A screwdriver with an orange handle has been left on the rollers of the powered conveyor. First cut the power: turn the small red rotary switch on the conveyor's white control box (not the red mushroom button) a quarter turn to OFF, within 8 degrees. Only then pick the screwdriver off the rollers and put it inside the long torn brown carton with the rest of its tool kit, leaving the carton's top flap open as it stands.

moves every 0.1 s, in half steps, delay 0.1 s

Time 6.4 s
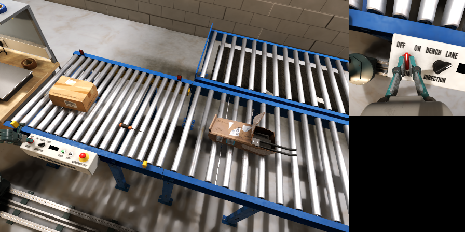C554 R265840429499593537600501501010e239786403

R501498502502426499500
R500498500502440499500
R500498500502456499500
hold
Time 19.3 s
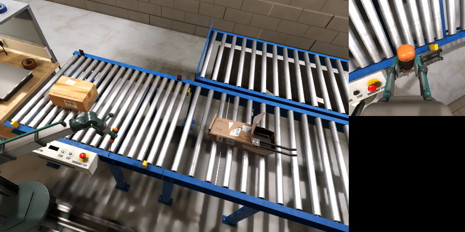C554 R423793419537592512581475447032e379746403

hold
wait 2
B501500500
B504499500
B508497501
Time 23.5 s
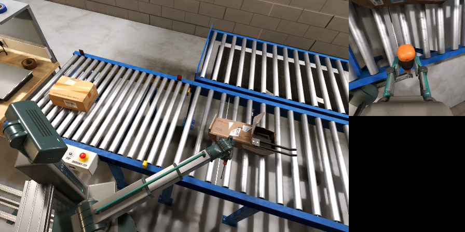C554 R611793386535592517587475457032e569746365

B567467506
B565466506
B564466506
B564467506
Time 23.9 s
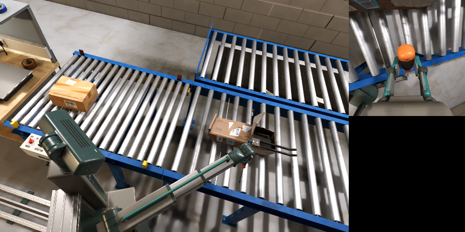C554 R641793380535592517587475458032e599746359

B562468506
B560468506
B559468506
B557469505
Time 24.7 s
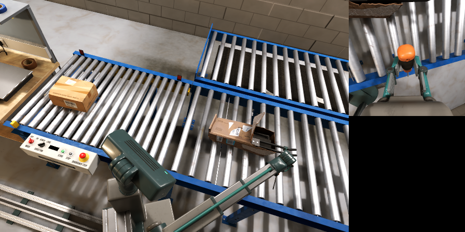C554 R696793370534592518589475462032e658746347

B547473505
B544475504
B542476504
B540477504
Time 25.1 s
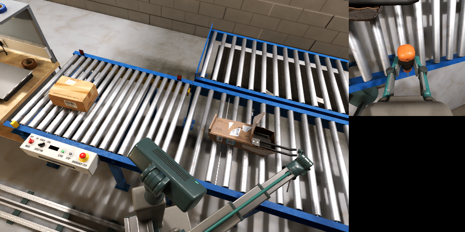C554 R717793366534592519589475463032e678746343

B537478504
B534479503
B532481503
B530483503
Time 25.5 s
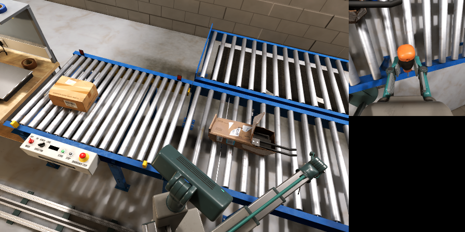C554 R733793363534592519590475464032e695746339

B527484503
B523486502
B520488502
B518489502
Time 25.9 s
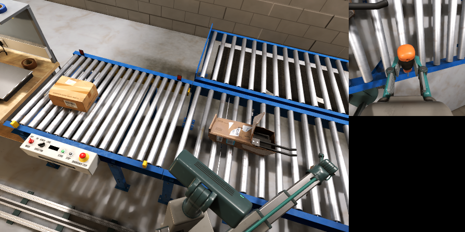C554 R745793361534592519590475464032e706746337

B515491501
B512493501
B509494501
B506496501
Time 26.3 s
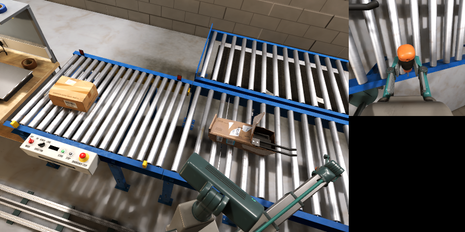C554 R751793360533592520590475465032e712746336

hold
hold
hold
hold
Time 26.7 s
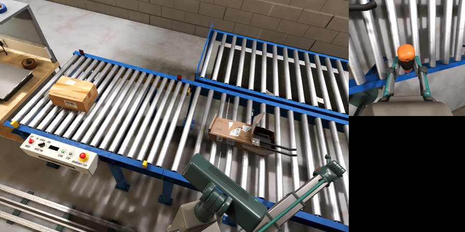C554 R752793360534592520590475465032e712746336

hold
hold
hold
R497500510501506502500
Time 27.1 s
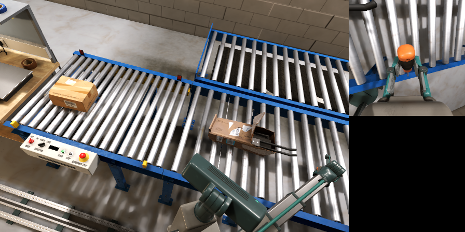C554 R752793360534592520590475465032e712746336

R494500524500512506500
R491500547503524512500
R488500572503536518500
R481500600504552526500
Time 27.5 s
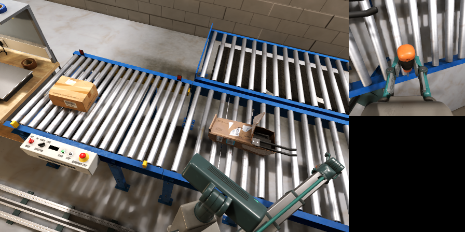C554 R751793366530594517587480454032e713745343

R477500621506564532500
R474500635506572536500
R472500642507574538500
R472500647507576538500
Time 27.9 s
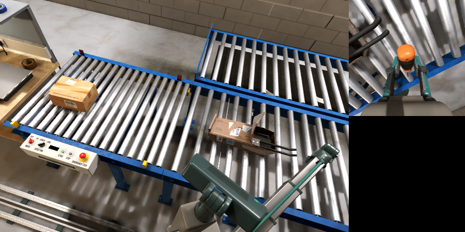C554 R747793385519598511569495427032e717743360

R470498647508576538500
R470500647508576538500
R469500645506576536500
R469506639502572533500
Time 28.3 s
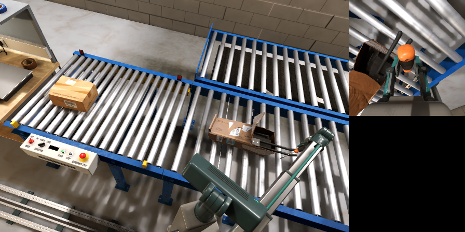C554 R742793412500599512525511404032e724741389

R468512631498566529500
R467520618494558522500
R465524606488552518500
R468526588485542512500
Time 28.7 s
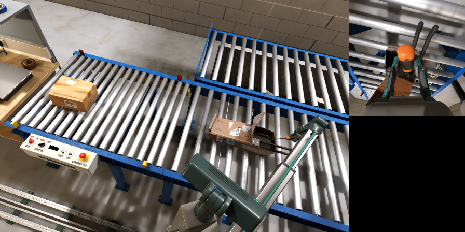C554 R737796433490599510488509401032e726744410

R472524571486532508500
R479520549489522504500
R485514534493514503500
R492508518
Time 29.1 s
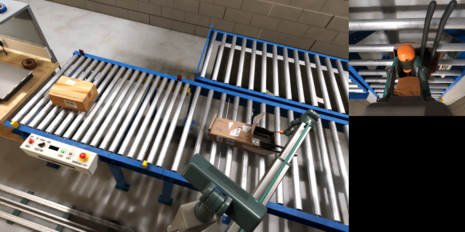C554 R733800443487599505472501404032e724747422

R497502508
hold
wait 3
R496506501
R493518505499500503500
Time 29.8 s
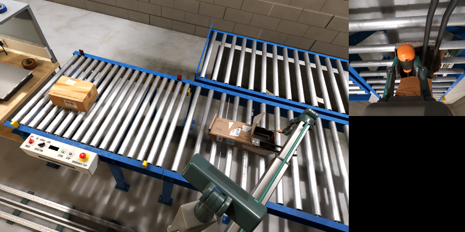C554 R732800444487599505471501404032e723748423

R487536510499498503500
R480552514
R473562519501496504500
R467568520
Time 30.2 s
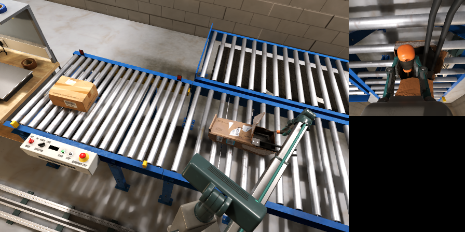C554 R730806446486599504472500404032e721754425

R461566520501498508500
R455558518502498510500
R451550517503498512500
R446544517503500512500
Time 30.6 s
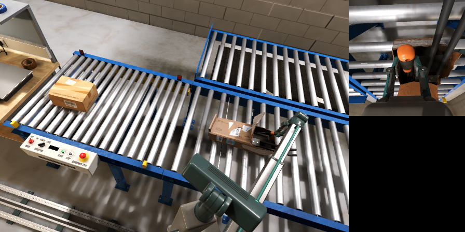C554 R724816449482598504473500404032e719762427

R446538515503500514500
R449538514504500516500
R457538511505500517500
R462538508506500519500
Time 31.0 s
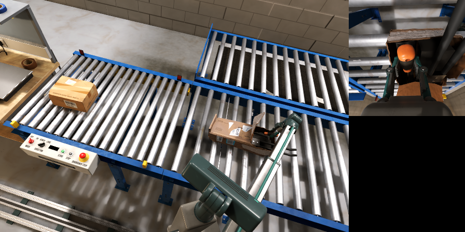C554 R714824452474596506473499404032e714771429

R469536508505500517500
R472534507505500517500
R479532506503500514500
R486528503504500511500
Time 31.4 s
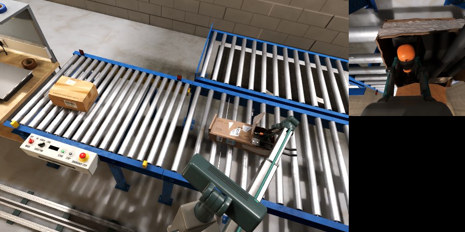C554 R709830453464593509474499404032e714779429

R493522503503500507500
R496518501502500506500
R498514501
R500510500501500504500
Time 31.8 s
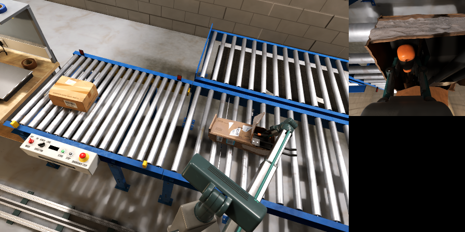C554 R708834454460591511474500404032e715782428

hold
hold
hold
R500500500499500498510
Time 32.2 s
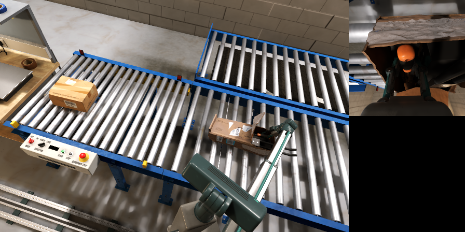C554 R708835454459591511474500404032e715783428

R500500500500500500507
hold
R500502500500500500500
R500500500
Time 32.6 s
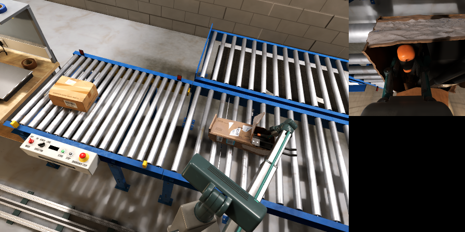C554 R708835454459591511473500404039e715783428

R500494500
R502484499
R506470498
R511456496
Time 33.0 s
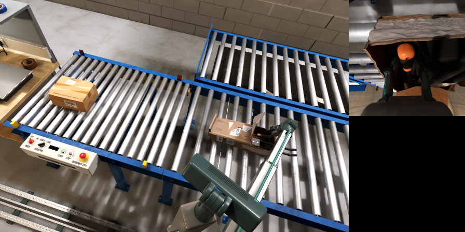C554 R708834454459591511474500404039e715782428

R515442494501500497500
R519430493503502497500
R524424490507502491500
R528422484514504486500
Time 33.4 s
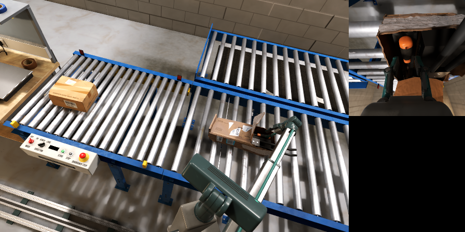C554 R710824453461591512473501404039e717774427

R535420475519506477500
R537420462521506472540
R540418448524506467540
R541418434523508465540
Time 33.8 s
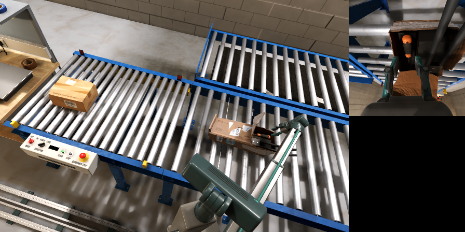C554 R716810448473594523471515405041e716761418

R537422430522508468540
R533430431519506471540
R525448445513504478500
R517464461509502484500
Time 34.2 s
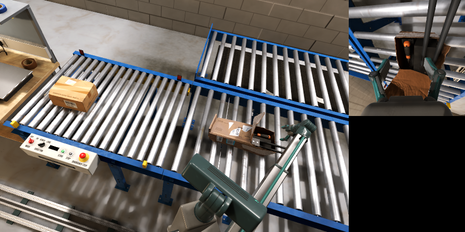C554 R723797436493593535472532410095e710748397

R509480479504502490500
hold
hold
hold
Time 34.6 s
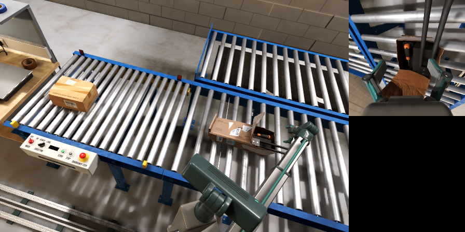C554 R724794433497593537473535410096e709746394

hold
hold
hold
hold
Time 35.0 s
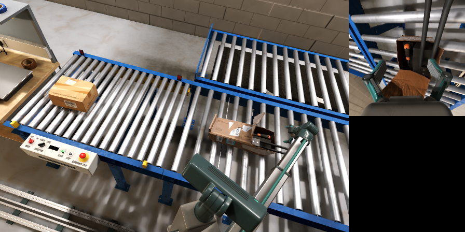C554 R724794433498593537473535410096e708746394

hold
hold
hold
hold
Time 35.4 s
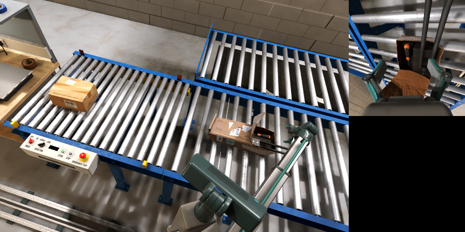C554 R724794433498593537473535410096e708746394

done
